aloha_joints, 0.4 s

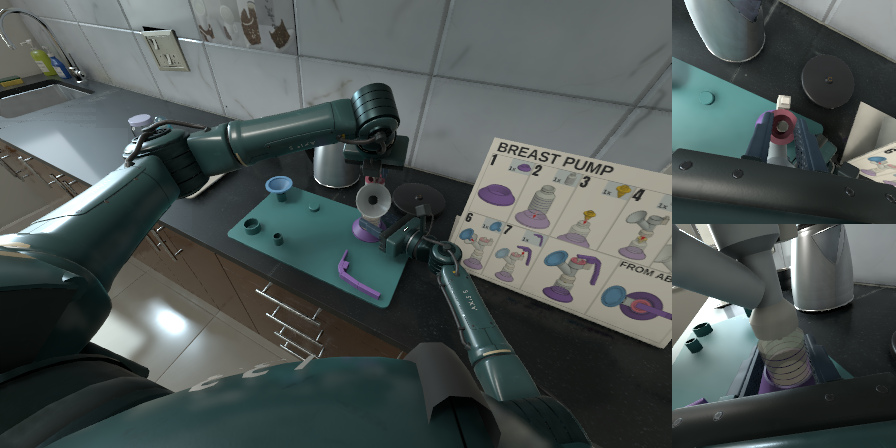R joints 29 -4 -25 60 -90 38 -84, 590 96 54, 48 87 -13, 88 -48 -1, 47. L joints 78 27 -75 95 -131 87 67, 588 99 200, 56 2 -83, 7 -100 2, 26. Torso joints 458. Base. Head 19 46. Camera 106 26 528, 66 23 -72, 33 -95 0
[1.367, 0.477, -1.303, 1.653, -2.280, 1.510, 1.172, 0.24, 0.506, -0.062, -0.439, 1.047, -1.577, 0.663, -1.458, 0.43, 0.458, 0.000, 0.000, 0.000, 0.332, 0.801]

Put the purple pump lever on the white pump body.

[1.380, 0.589, -1.262, 1.763, -2.237, 1.558, 1.172, 0.35, 0.507, -0.063, -0.440, 1.044, -1.578, 0.663, -1.459, 0.34, 0.458, 0.000, 0.000, 0.000, 0.332, 0.801]
